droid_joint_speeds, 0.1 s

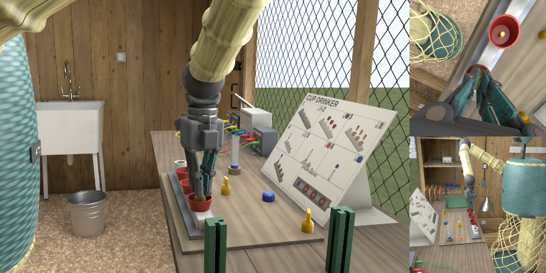R joints 123 15 59 124 109 56 171, 507 84 101, -1 1 -100, 97 22 -1, 7. Torso joints 659. Base. Camera 368 -652 374, 19 96 -21, 98 -19 1

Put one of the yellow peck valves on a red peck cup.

[0.30, -0.23, -0.31, 0.01, 0.24, -0.39, 0.15, 1.00, 0.009, 0.000, 0.000, 0.00]
